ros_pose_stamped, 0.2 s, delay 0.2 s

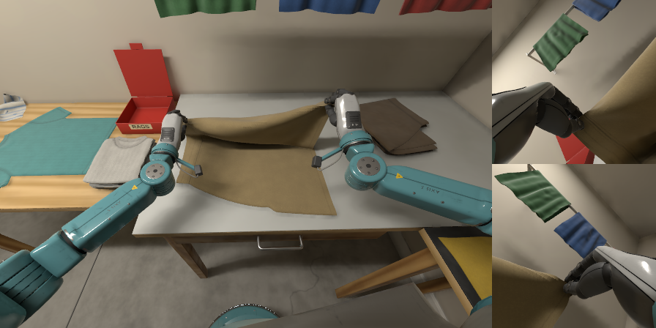R 558 -339 1061, 91 -17 -37, 37 -7 93, 0, tips 16 38 125, 22 52 126, 5 51 126. L 667 74 974, 84 -16 -52, -51 10 -86, 2, tips 15 -37 124, 22 -53 126, 6 -54 126. Base. Head -12 50. Camera 140 -16 1369, 63 -13 -77, -21 -98 0
right_pose: {position: {x: 0.5576, y: -0.3386, z: 1.0606}, orientation: {x: 0.638, y: 0.529, z: 0.359, w: 0.429}}
right_gripper: {position: 0.0000}
right_thumb: {thumb_x: 0.0161, thumb_y: 0.0377, thumb_z: 0.1252}
right_index: {index_x: 0.0215, index_y: 0.0520, index_z: 0.1261}
right_middle: {middle_x: 0.0048, middle_y: 0.0513, middle_z: 0.1257}
left_pose: {position: {x: 0.6670, y: 0.0744, z: 0.9745}, orientation: {x: -0.556, y: 0.671, z: -0.378, w: 0.314}}
left_gripper: {position: 0.0016}
left_thumb: {thumb_x: 0.0151, thumb_y: -0.0368, thumb_z: 0.1241}
left_index: {index_x: 0.0216, index_y: -0.0533, index_z: 0.1264}
left_middle: {middle_x: 0.0064, middle_y: -0.0536, middle_z: 0.1255}
base: {forward: 0.0000, left: 0.0000, turn_left: 0.000}
head: {pan: -0.208, tilt: 0.873}

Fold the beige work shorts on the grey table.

right_pose: {position: {x: 0.5133, y: -0.3317, z: 1.0104}, orientation: {x: 0.631, y: 0.524, z: 0.367, w: 0.438}}
right_thumb: {thumb_x: 0.0197, thumb_y: 0.0755, thumb_z: 0.1056}
right_index: {index_x: 0.0183, index_y: 0.0262, index_z: 0.1130}
right_middle: {middle_x: 0.0050, middle_y: 0.0392, middle_z: 0.1188}
left_pose: {position: {x: 0.6416, y: 0.0791, z: 0.9514}, orientation: {x: -0.554, y: 0.668, z: -0.383, w: 0.318}}
left_gripper: {position: 0.0000}
left_thumb: {thumb_x: 0.0198, thumb_y: -0.0710, thumb_z: 0.1071}
left_index: {index_x: 0.0185, index_y: -0.0271, index_z: 0.1132}
left_middle: {middle_x: 0.0052, middle_y: -0.0415, middle_z: 0.1189}
base: {forward: -0.0001, left: 0.0000, turn_left: 0.000}
head: {pan: -0.208, tilt: 0.871}
